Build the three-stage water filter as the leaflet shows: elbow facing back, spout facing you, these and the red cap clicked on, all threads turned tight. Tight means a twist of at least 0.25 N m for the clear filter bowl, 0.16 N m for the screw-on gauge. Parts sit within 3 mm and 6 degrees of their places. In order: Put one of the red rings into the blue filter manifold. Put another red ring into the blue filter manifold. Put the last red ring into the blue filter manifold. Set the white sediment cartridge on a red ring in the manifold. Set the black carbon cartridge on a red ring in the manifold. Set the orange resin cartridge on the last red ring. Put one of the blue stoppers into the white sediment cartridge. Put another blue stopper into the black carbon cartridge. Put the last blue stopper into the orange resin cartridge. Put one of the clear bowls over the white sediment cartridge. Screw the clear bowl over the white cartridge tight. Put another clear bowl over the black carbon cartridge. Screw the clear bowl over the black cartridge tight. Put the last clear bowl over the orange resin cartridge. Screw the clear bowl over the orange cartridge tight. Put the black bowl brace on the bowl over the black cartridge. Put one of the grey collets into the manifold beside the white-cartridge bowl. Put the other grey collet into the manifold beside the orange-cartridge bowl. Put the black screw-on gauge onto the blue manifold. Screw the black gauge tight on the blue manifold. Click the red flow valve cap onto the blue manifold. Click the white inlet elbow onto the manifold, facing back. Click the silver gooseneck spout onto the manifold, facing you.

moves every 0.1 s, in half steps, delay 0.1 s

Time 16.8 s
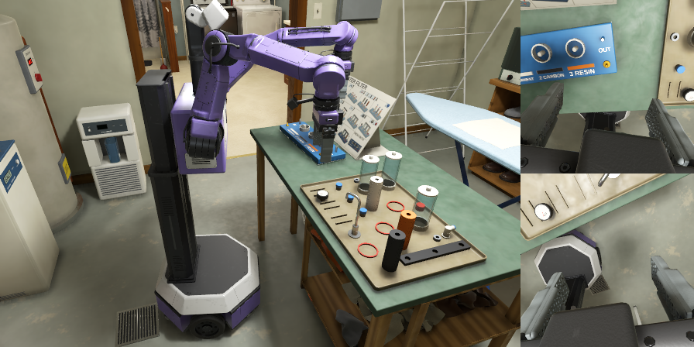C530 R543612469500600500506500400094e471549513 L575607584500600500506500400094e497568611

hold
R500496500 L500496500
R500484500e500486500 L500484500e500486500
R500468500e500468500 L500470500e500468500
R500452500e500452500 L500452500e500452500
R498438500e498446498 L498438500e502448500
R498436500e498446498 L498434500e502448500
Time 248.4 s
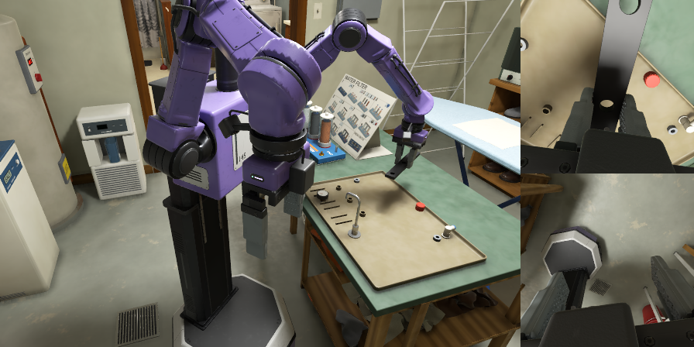C530 R506582348500600500448500415094e473519425 L621646518500600499579499438031e560535507

L451470639502468502500e479470547
L447470636502468502500e479472545
L442470635500468500500e479474547
L440470633500468500500e477476548
L438470632500468500500e477478548
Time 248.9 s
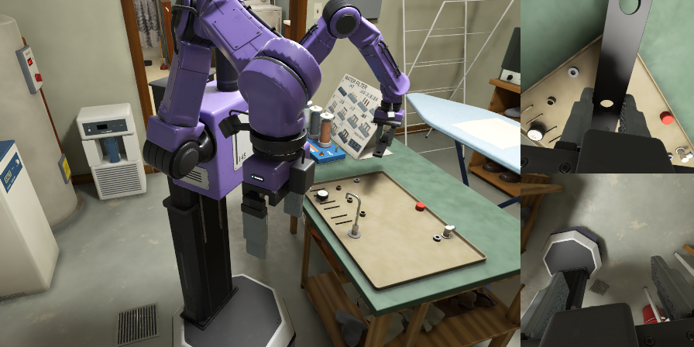C530 R506582348500600500448500415094e473519425 L611641544500600500590500456031e556529516

L435470628502468502500e477482546
L430470625502468502500e478482543
L427470621502468502500
L425470618500468502500e486490532
L422470616500468502500e496498519
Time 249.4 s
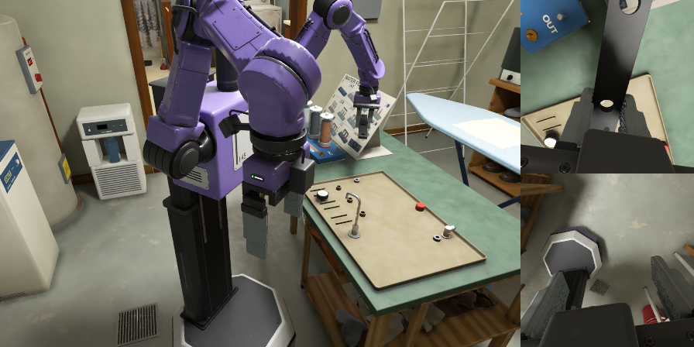C530 R506582348500600500448500415094e473519425 L596634572500600499598500480031e550525527

L421470613502468502500e508506509
L419472609502468502500e510506516
L418478605502468500500e515508521
L415484604502468500500e517512531
L413490602502468500500e515512542
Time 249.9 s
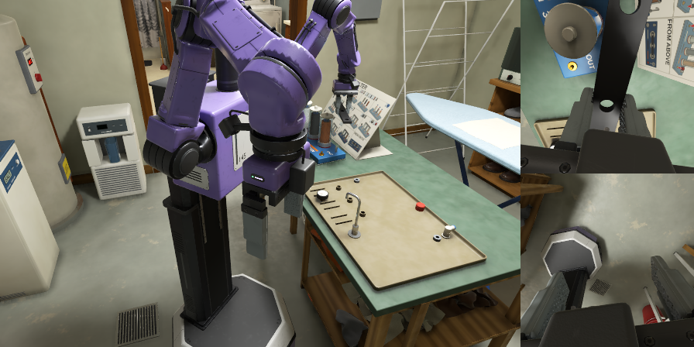C530 R506582348500600500448500415094e473519425 L579629595500600499600500503031e552526532

L410494598502468502500e518518547
L409496593500468502500e518520549
L408498589500468502500e517522554
L413502582500468502500e521528553
L417508573502470502500e517528554
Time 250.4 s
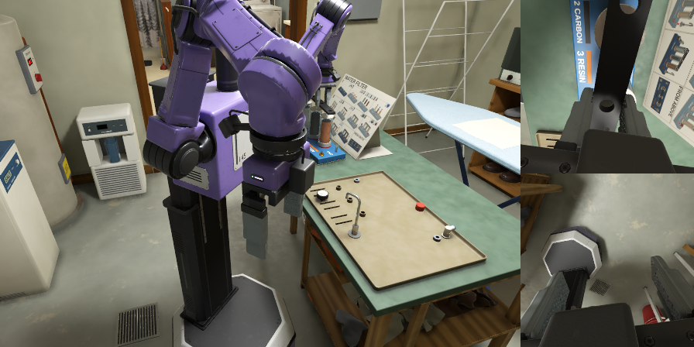C530 R506582348500600500448500415094e473519425 L562628612500600499597500524031e555529541

L432516557502476502500e512526549
L449520541502484500500e505518542
L472514524502490500500
L486508511
hold
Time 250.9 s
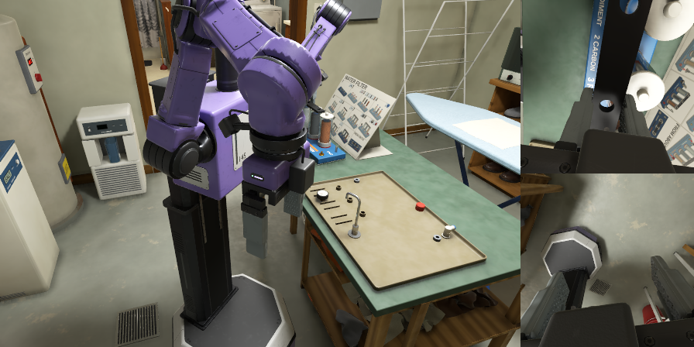C530 R506582348500600500448500415094e473519425 L551632623500600500593500538031e557533551

hold
hold
hold
L524502509
L547504519
L558504525
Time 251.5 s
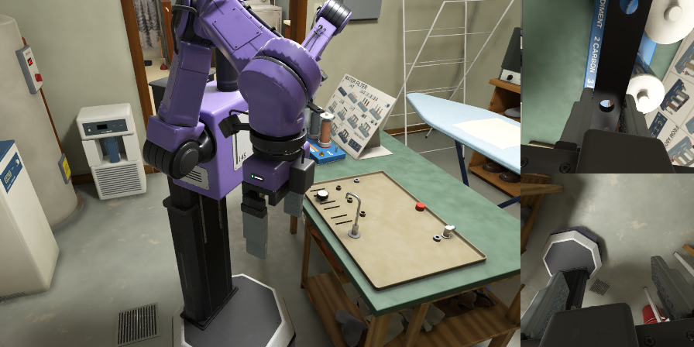C530 R506582348500600500448500415094e473519425 L551632623500600500593500538031e557534551

L556504523
L538504515
hold
hold
hold
